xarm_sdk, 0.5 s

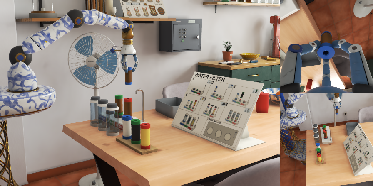R 660 9 238, 0 -1 -100, 72 70 0, 33, tips 0 -25 146, 20 12 146, -22 12 146. Base. Camera -211 -1838 519, 45 87 -20, 89 -46 0
arm.set_servo_cartesian([659.9, 9.0, 238.0, -179.7, 0.4, 134.2])
arm.set_gripper_position(195)
arm.move_thumb(0.0, -24.6, 145.7)
arm.move_index(20.3, 12.0, 145.8)
arm.move_middle(-21.7, 12.1, 145.9)
base.move(0.0, 0.0, 0.0)

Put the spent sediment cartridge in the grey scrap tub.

arm.set_servo_cartesian([660.7, 9.6, 237.5, -179.7, 0.4, 134.2])
arm.set_gripper_position(109)
arm.move_thumb(0.0, -5.2, 136.7)
arm.move_index(-2.1, -2.5, 132.9)
arm.move_middle(3.3, -1.9, 131.9)
base.move(83.7, 77.2, -9.4)
